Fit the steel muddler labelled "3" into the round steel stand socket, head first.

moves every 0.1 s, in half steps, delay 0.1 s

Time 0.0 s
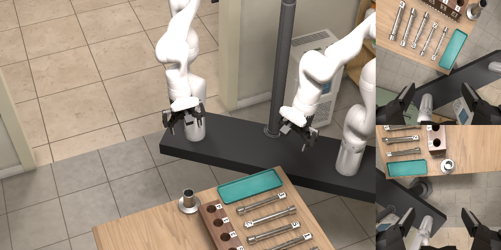C546 R484816555509599493404507472086e485738639 L571814536487599500429491569086e643738584

hold
R513502494500492500500 L515498495496500501500
R536508483500480502500 L542496484489498504500
R558516473501468504500 L563492476481496507500
R571522467499460504500 L572492473479498508500
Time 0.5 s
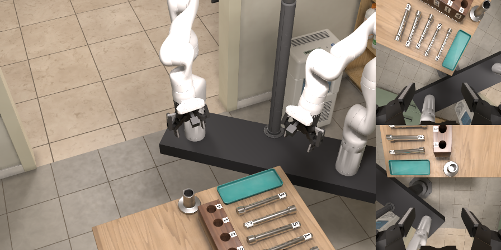C546 R489817553509599494407506462086e484738637 L577813533486599494428494569086e647738588

R578528462499456504500 L570492473479498508500
R584532460499454504500 L565492476481498507500
R586536460499454504500 L554492482483498505500
R586540460499454504500 L544494484487498504500
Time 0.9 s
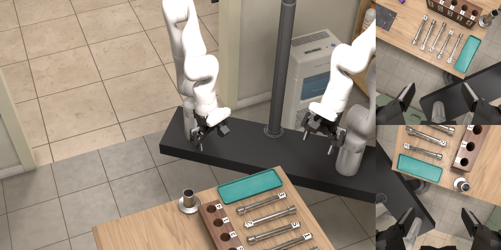C546 R506823544507600496425503434086e480740625 L591812528480596479427500569086e660740601

R584544460499454504500 L530496488491498504500
R580548461499454504460
R578550462499454504460
R579554463499452504460
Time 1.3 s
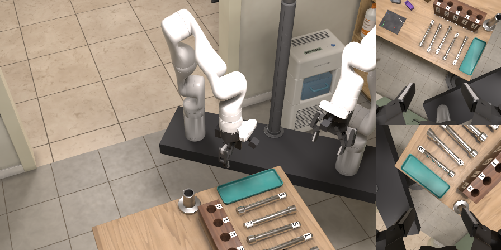C546 R524833535505600499453501412086e480745606 L597811526478594474427502568086e665742607

R575560464499450504500
R571564465499448504500
R563564468499446504460
R554562474499446504471
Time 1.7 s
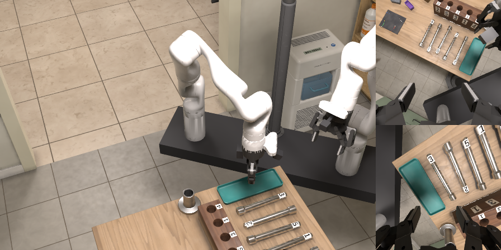C546 R541847527502600500491500400062e486754587 L597811526478594474427502568086e665742607

R539556481498452502500 L500500500
R526550487498458502500
R515540491498464502500
R508534497498470502500
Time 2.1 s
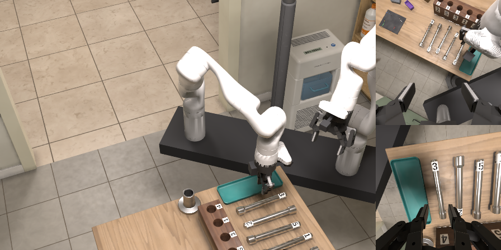C546 R549858524499600500526500403040e492762576 L597811526478594474427502568086e665741607

R502522498498480502500
R500512500
hold
R498502500
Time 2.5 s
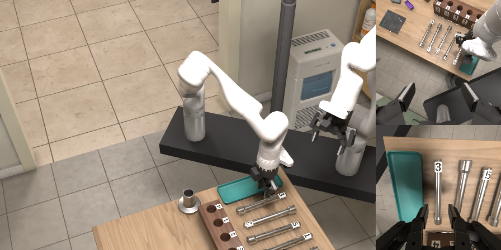C546 R549863523497600499538500407040e493764573 L597811526478594474427502568086e665741607

hold
hold
R500522500
R500544500e493514483
R498556502
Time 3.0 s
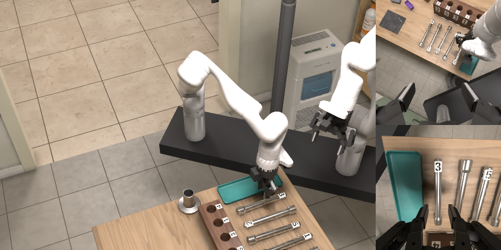C546 R549864523498600499537500407040e493764573 L597811526478594474427502568086e665741607

R500548500500502498500
R502544502
R498540500
R500528500
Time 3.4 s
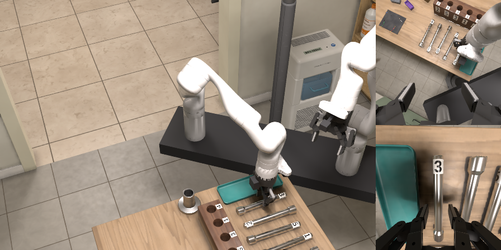C546 R549876523498600500537500407040e492768568 L597811526478594474427502568086e665741607

R500522500
hold
R500502500
hold
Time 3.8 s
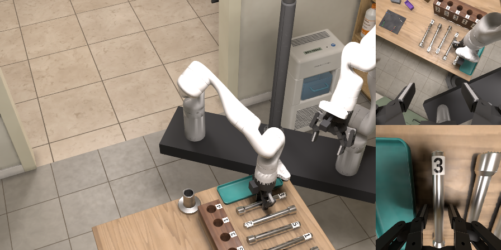C546 R549881523498600500537500407040e492770567 L597811526478594474427502568086e665741607

R500500500500500500460
hold
hold
hold
hold
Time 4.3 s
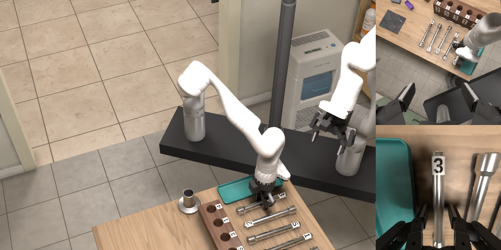C546 R549881523498600499537500407038e492770567 L597811526478594474427502568086e665741607

hold
hold
hold
R500490500
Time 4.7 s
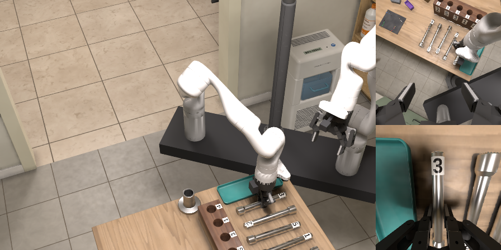C546 R549881523498600499537500407019e492770567 L597811526478594474427502568086e665741607

R500476500500500498500
R500454498499502494500
R498436498502502487500
R496428499503504483500
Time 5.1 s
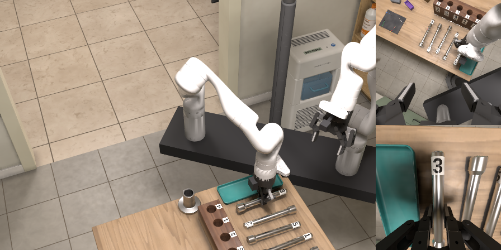C546 R549874524502600499536499407019e491768569 L597811526478594474427502568086e665741607

R494432499505504483500
R496450501504502487500
R496476501
R500496500502500498500
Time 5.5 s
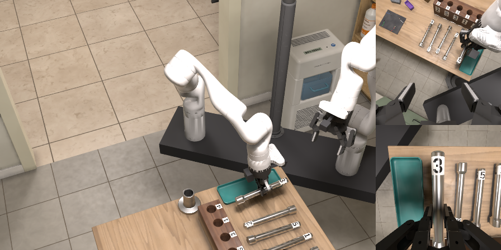C546 R548861523513599501534497406019e482764574 L597811526478594474427502568086e665742607

hold
hold
hold
R500474500499502496500
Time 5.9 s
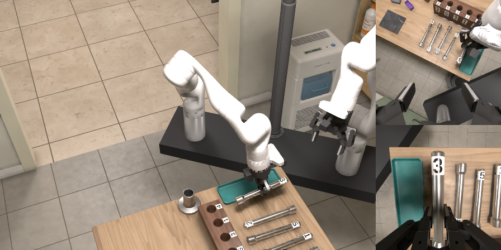C546 R548861523514599502534497406019e481764574 L597811526478594474427502568086e665741607

R498446500502504487500
R488422500504506475500
R476420500508508466500
R455420498507508458500
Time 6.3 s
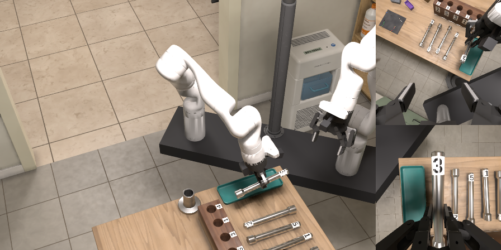C546 R546849524527596503530495405019e475761578 L597811526478594474427502568086e665741607

R439426501508508456500
R417440501510510454500e370526536
R407454501510508454500
R398468500510508455500
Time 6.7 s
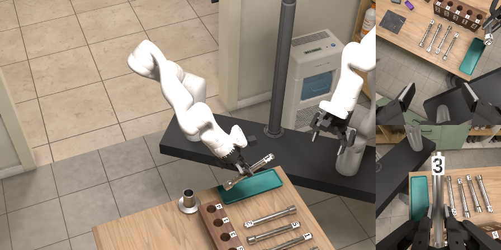C546 R532835524556582504521491403019e451762587 L597811526478594474427502568086e665742607

R399478502510508455500
R395490503509508458500
R392498501509508458500
R397500502510508454500
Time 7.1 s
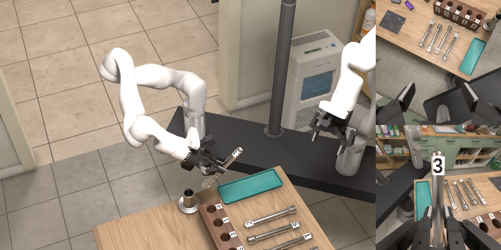C546 R509830524580560504512491401019e425775595 L597811526478594474427502568086e665742607

R399500502510510452500
R409504500510510452500
R427510501508508454500
R451516501507508458500
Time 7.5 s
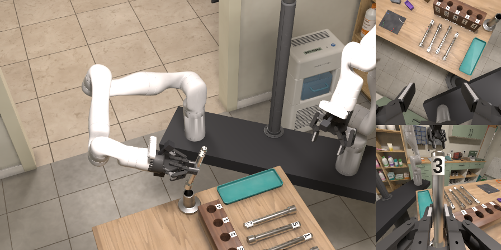C546 R488831524596528500502495400019e404797601 L597811526478594474427502568086e665742607

R472518501506506464500
R490518500505504473500
R498518500504504479500
R500514500
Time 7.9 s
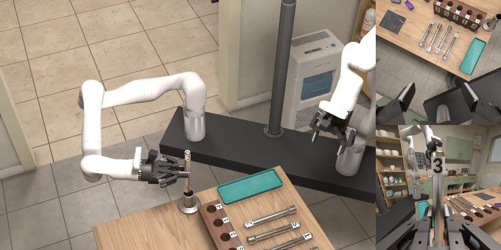C546 R483835524600503496496499400019e395817604 L597811526478594474427502568086e665742607

R500510500
R500504500500500500500
R500504500
hold
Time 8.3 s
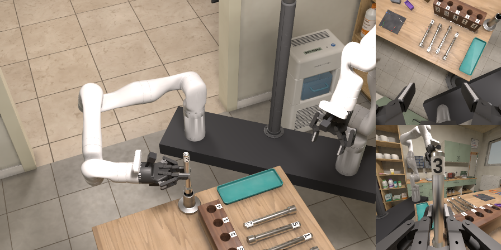C546 R483837525600500496496500400019e393822605 L597811526478594474427502568086e665741607

hold
R500500500
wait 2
R500504500
R502508498502500498500
R502512498
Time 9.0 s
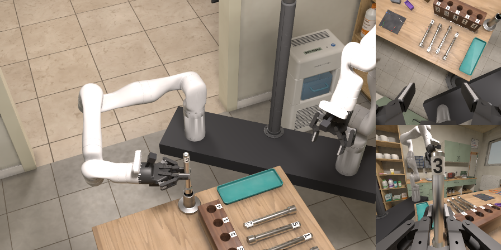C546 R483837525600500496496500400019e393822605 L597811526478594474427502568086e665741607

R502514500
R500518500
R500520500
R500526500
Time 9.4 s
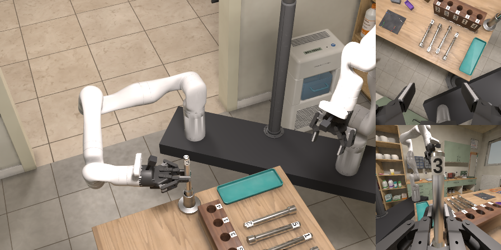C546 R483841524600499496496501400019e393825604 L597811526478594474427502568086e665741607

R500534500
R500542500
R500544500
R500540500
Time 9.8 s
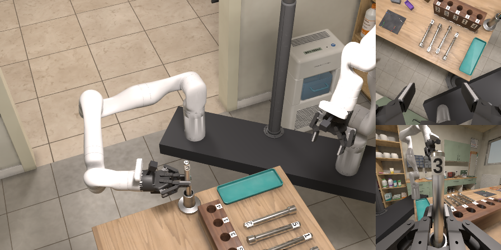C546 R483848524600499496496501400019e393830603 L597811526478594474427502568086e665741607

R500534500
R500526500
R502520502
R500510502
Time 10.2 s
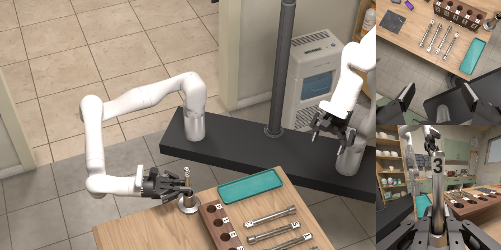C546 R483856524600499496496501400019e392835602 L597811526478594474427502568086e665741607

R500506500
hold
hold
R500500500
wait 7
R500500500500500500523
hold
hold
hold
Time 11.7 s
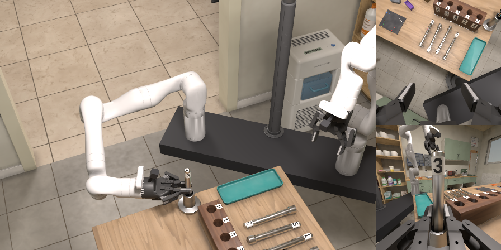C546 R483857524600499496496501400019e392835602 L597811526478594474427502568086e665741607

hold
hold
hold
hold
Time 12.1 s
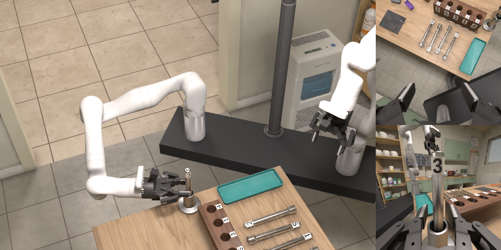C546 R483857524600499496496501400042e392835602 L597811526478594474427502568086e665741607

R496500501500500500533
R480500502
R460498501
R441494500
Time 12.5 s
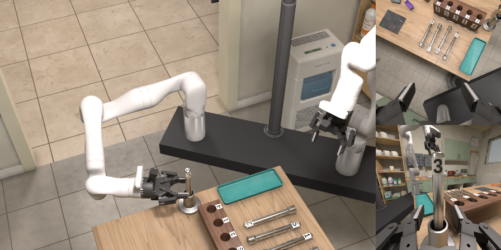C546 R481857525600499496496501400063e392835603 L597811526478594474427502568086e665741607

R431488502
R425486503
R425486503
R435488501
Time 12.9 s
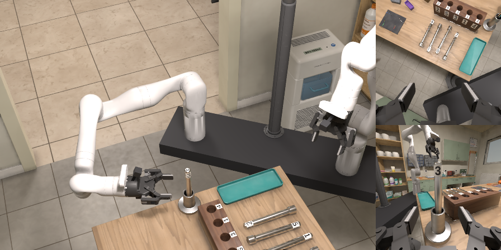C546 R467855525600499495495501400075e391835605 L597811526478594474427502568086e665742607

R447492501
R472496501
hold
hold
